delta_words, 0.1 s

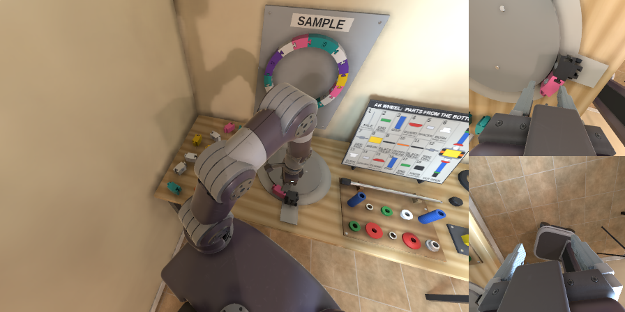R 457 657 -123, 0 100 0, -25 0 -97, 94. L 211 694 362, 1 100 1, -11 1 -99, 47. Base. Head 40 54. Camera 1493, 0 81 59, 100 0 0

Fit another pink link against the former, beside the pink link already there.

R right 0 tipaway 0 L left 19 up 4 away 1 ccw 19 B500500500 E499500
